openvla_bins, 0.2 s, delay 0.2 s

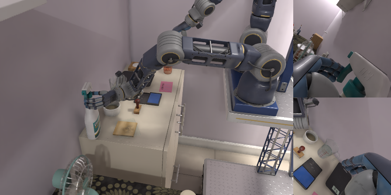R 152 -257 1190, 1 83 55, -98 -12 19, 81, tips 13 -10 103, 18 89 104, 3 90 105, -11 90 102. L -245 1 1031, -100 1 -2, -2 -45 89, 63, tips 13 -1 104, 18 -77 106, 3 -76 105, -10 -75 102. Camera 1580, 0 -83 -55

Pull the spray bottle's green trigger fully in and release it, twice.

128 128 128 128 128 128 255 128 128 128 128 128 128 128 128 128 128 128 128 129 128 130 133 128 128 182 128 128 128 128 125 128 128 130 128 128 130 128
